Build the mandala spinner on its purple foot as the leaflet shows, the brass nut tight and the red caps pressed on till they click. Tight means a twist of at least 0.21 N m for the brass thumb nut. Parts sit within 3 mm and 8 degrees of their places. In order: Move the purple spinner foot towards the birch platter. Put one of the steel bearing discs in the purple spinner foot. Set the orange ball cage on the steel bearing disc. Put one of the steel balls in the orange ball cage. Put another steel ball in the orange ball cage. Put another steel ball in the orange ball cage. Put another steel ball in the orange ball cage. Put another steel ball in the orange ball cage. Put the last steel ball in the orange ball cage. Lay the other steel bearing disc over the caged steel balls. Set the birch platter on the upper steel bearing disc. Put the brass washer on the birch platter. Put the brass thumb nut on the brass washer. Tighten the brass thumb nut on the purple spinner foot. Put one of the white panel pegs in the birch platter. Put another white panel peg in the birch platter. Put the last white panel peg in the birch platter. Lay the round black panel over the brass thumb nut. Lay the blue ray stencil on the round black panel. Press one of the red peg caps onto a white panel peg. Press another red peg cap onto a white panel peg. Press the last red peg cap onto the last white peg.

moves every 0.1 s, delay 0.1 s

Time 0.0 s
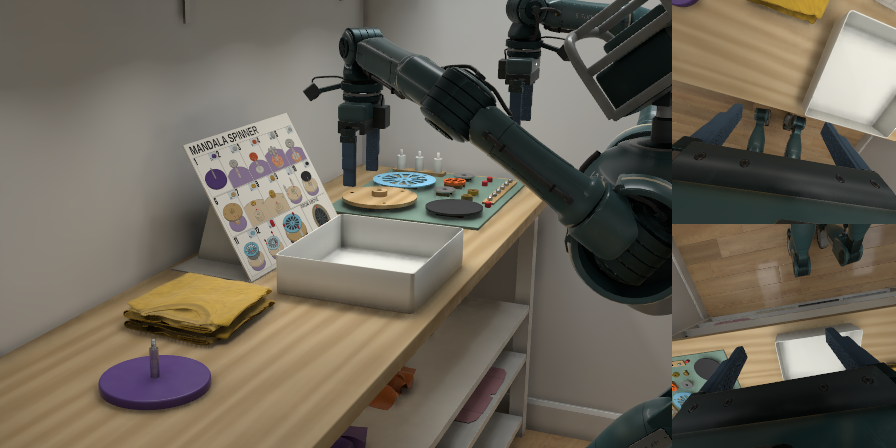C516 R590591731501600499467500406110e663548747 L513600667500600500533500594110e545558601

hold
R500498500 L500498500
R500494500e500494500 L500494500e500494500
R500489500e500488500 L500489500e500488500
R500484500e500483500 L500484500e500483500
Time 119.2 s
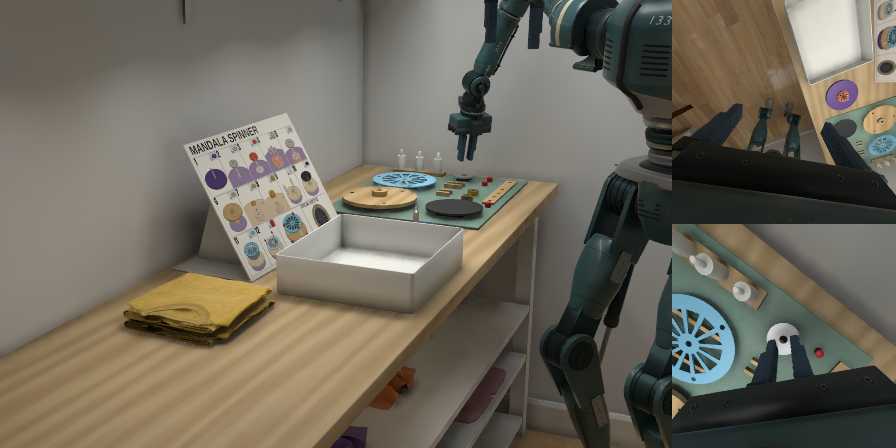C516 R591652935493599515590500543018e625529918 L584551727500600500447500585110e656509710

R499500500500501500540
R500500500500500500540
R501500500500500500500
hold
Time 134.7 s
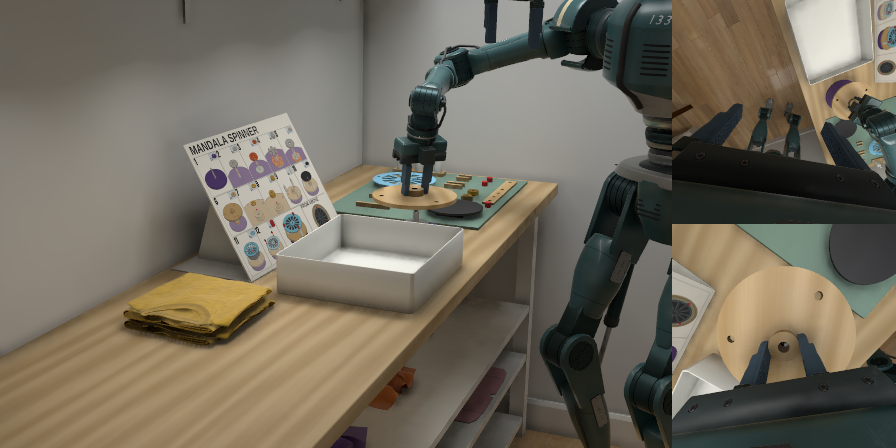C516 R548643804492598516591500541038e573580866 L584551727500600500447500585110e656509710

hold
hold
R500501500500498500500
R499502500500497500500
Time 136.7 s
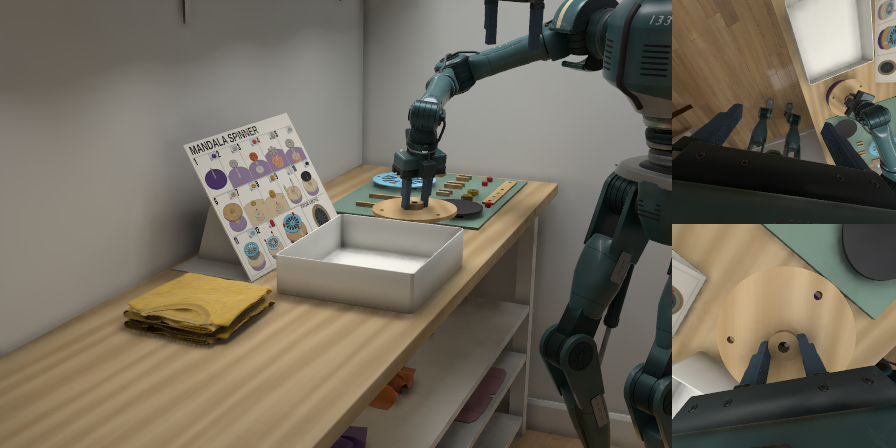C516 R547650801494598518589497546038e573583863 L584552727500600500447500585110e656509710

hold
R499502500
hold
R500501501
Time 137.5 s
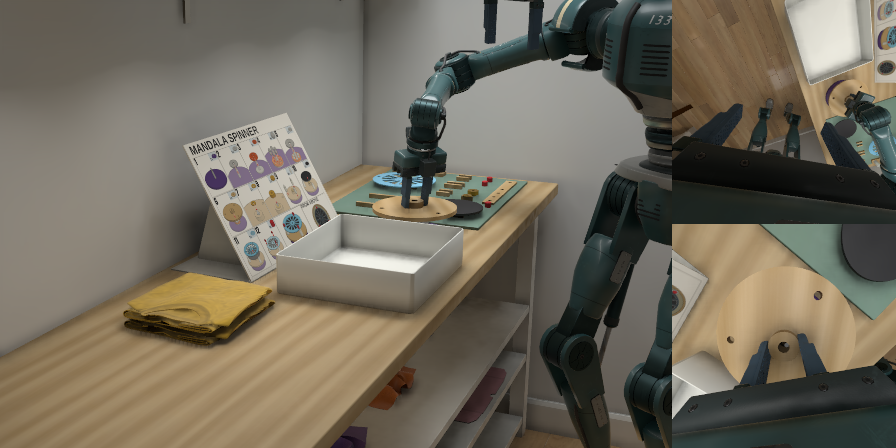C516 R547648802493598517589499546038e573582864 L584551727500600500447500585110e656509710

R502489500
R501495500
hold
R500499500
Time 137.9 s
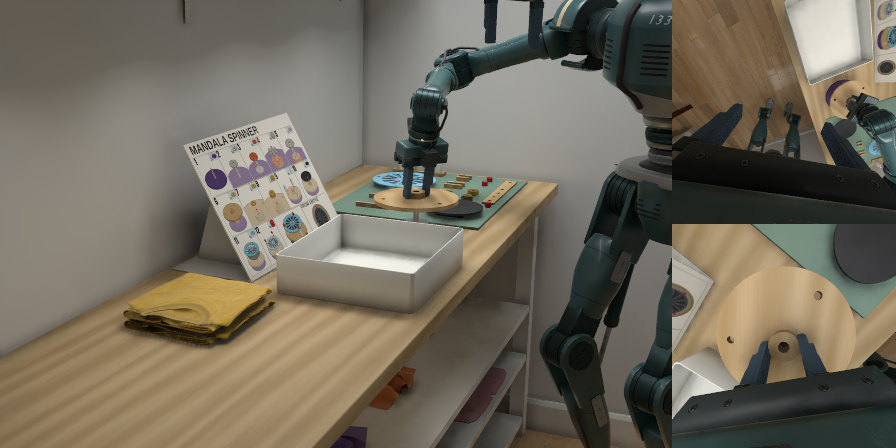C516 R548644802492598517589499546038e573580864 L584551727500600500447500585110e656509710

hold
R500500500
R500502500
R500505500
R500508500
R500510500
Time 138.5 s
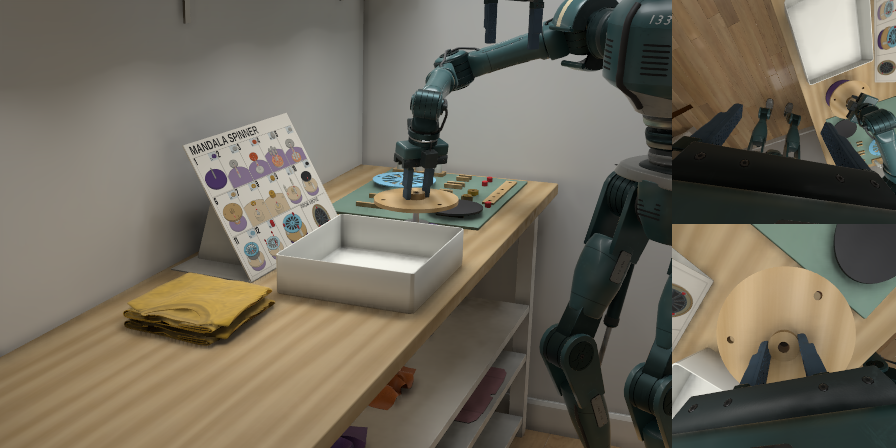C516 R548645802493598517589499546038e573581864 L584551727500600500447500585110e656509710

R500511500
R500511500
R500510500
R500507499
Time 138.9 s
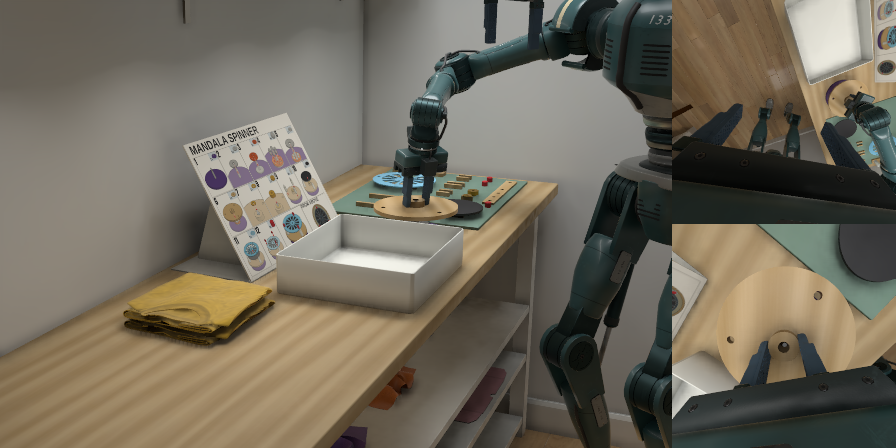C516 R548650802493598517589499546038e574583864 L584551727500600500447500585110e656509710

hold
hold
R500505500500501500500
R500504500
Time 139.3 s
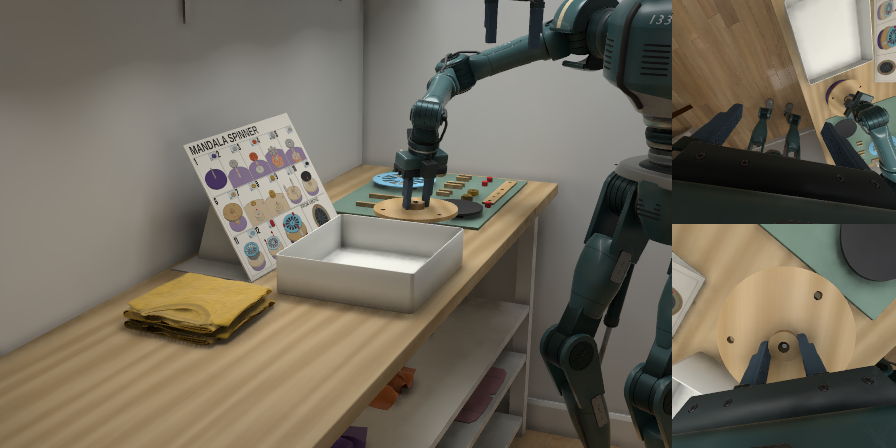C516 R548650802492598517589499545038e574583863 L584551727500600500447500585110e656509710

R499503500
hold
R499503499
R500503499
hold
R501503499
R501503500
hold
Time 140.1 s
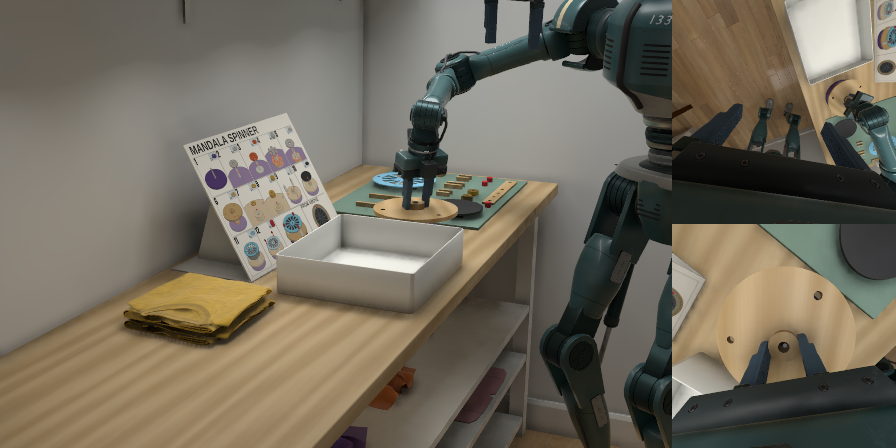C516 R548650802492598517589499545038e574583863 L584551727500600500447500585110e656509710

R501503501
hold
R500503502
R499503501
hold
R499503500
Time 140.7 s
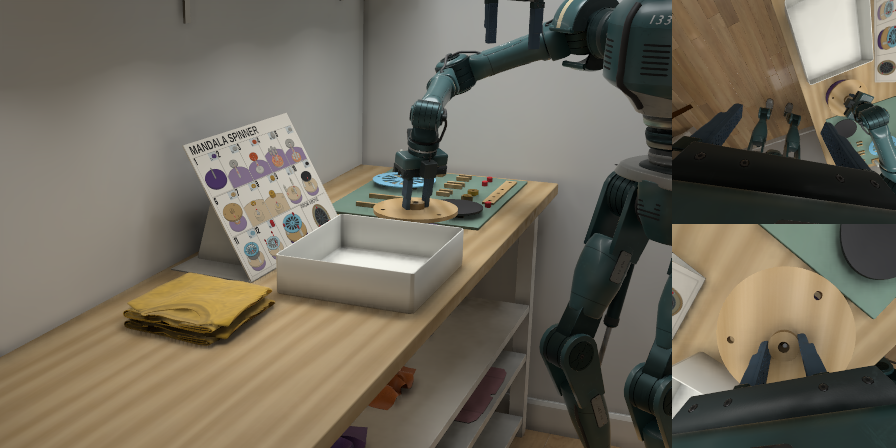C516 R548650802493598517589499545038e574583864 L584551727500600500447500585110e656509710

R499503499
R500503499
R501503499
hold
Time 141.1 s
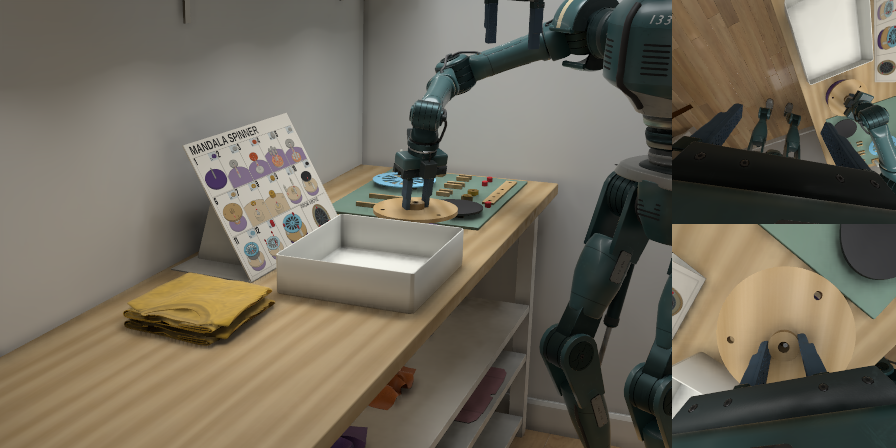C516 R548650802492598517589499545038e574583863 L584551727500600500447500585110e656509710

R502503500
R502503502
hold
R501503503
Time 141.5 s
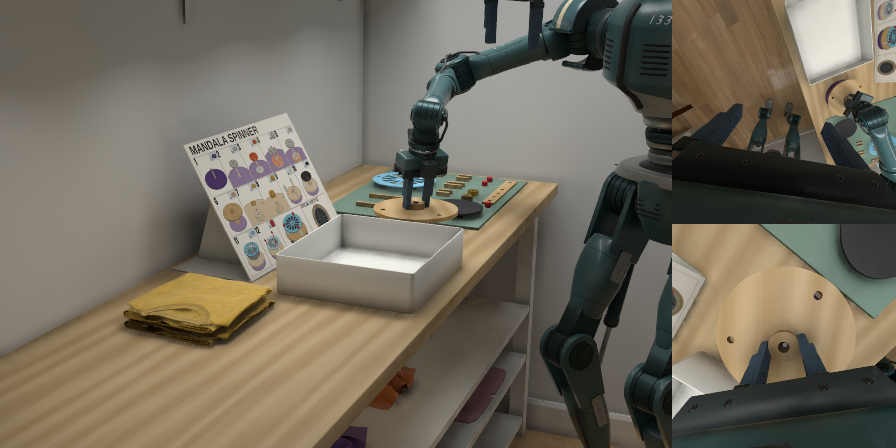C516 R548651802492598517589499545038e574583863 L584551727500600500447500585110e656509710

R498500502
hold
R497499501
R497499499
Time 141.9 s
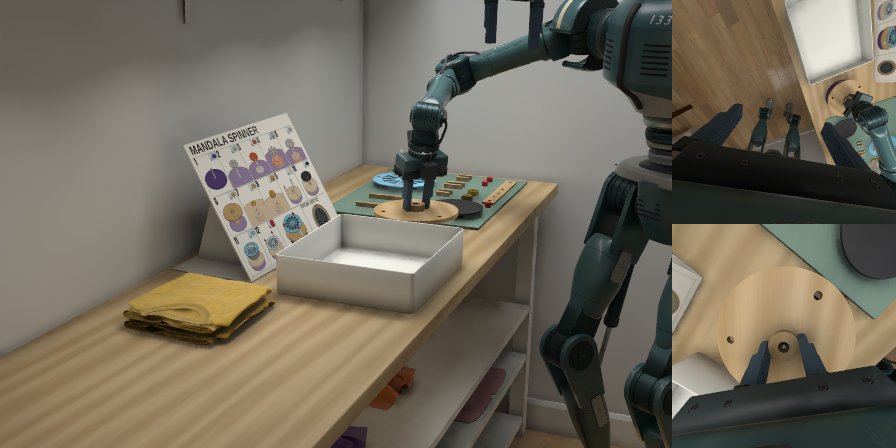C516 R548651802493598516589499545038e574583864 L584551727500600500447500585110e656509710

R497499498
hold
hold
R498502500
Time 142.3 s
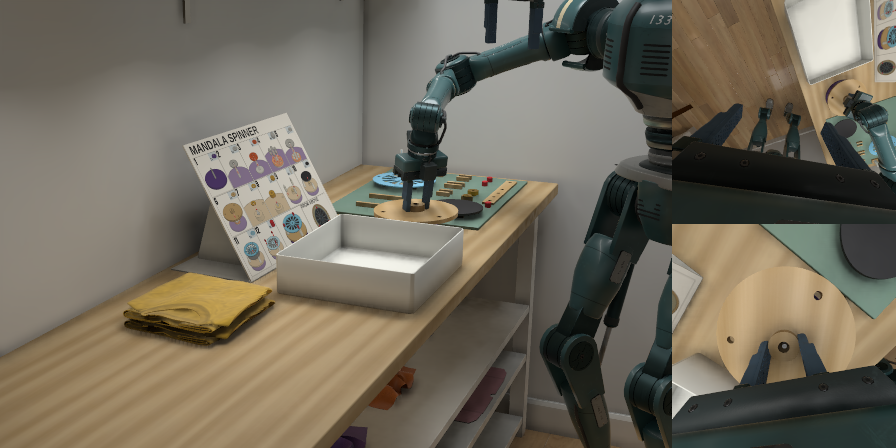C516 R548651802493598517589498545038e574583863 L584551727500600500447500585110e656509710

R499505500
R499508500
R499509500
R499510500
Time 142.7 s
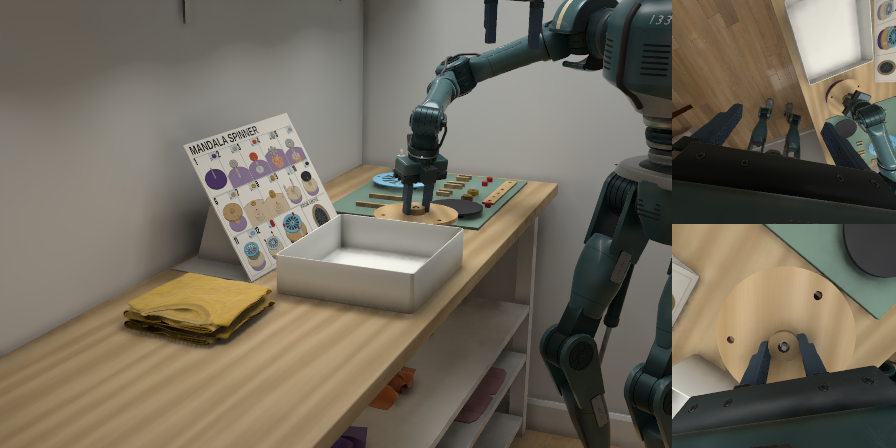C516 R548654802493598517589499545038e574584863 L584551727500600500447500585110e656509710

R499509500
R499506500
hold
hold
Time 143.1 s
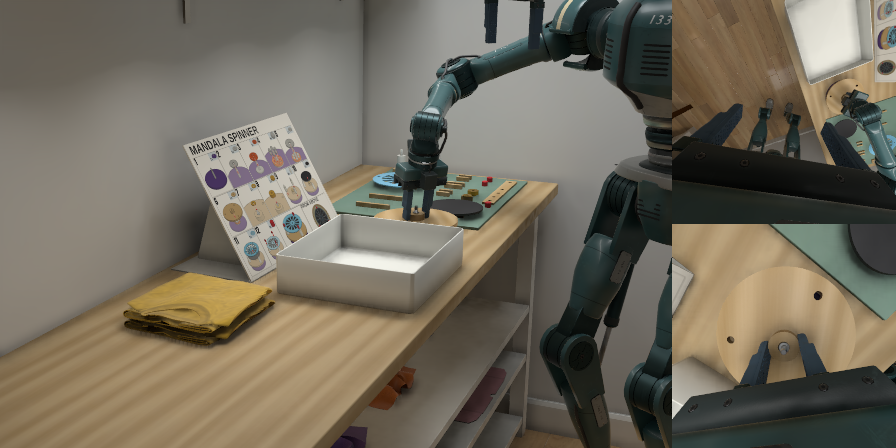C516 R548656802492598517589499545038e574586862 L584551727500600500447500585110e656509710

hold
R499502500500500500518
hold
hold
hold
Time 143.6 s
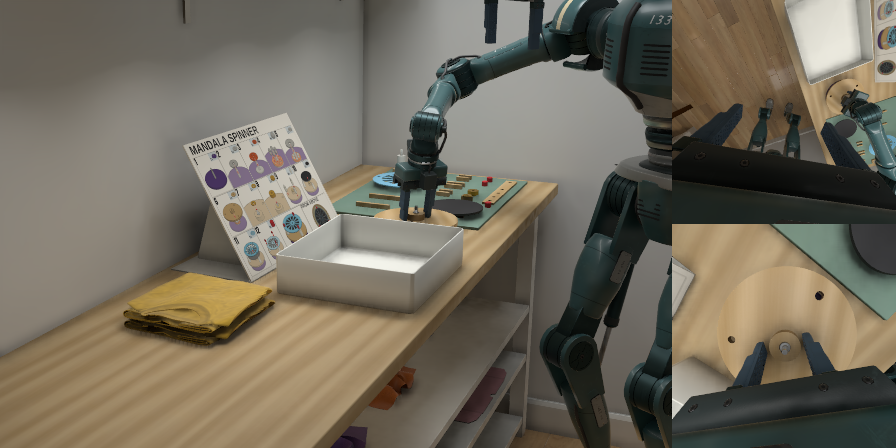C516 R548656801492598517589499545055e574586862 L584551727500600500447500585110e656509710

hold
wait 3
R501491502500498500484
R503480505500497499500
R509477518499494499500
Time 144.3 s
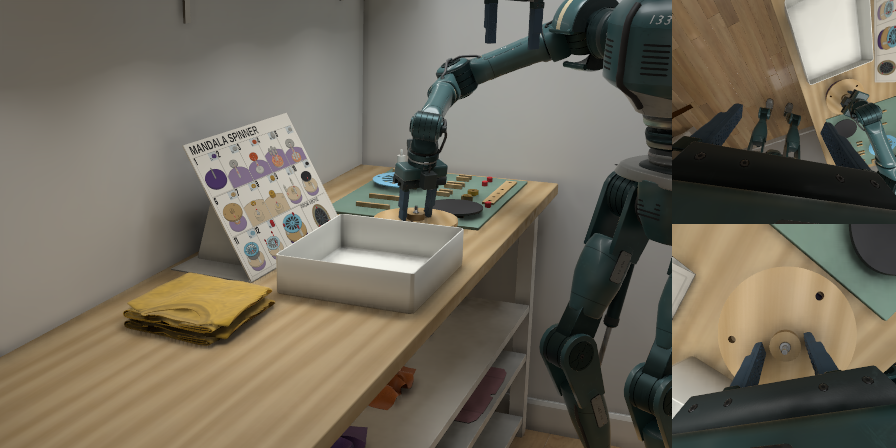C516 R548655802492598517589499546050e574585863 L584551727500600500447500585110e656509710

R516483533498490498500
R520492544498488498500
R523498548498487497500
R524502550498486497500
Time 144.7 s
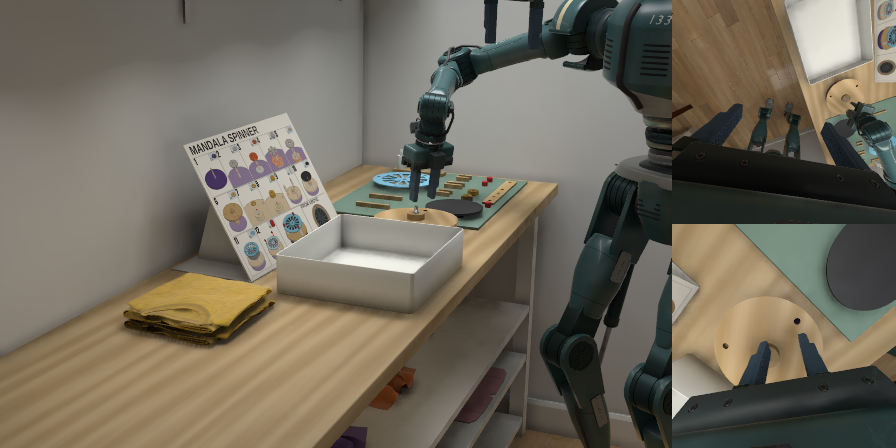C516 R554648814492599513582499557040e577579878 L584551727500600500447500585110e656509710

R524502550498486497500
R524503551498486497500
R524504551498487497500
R524504551498487498500
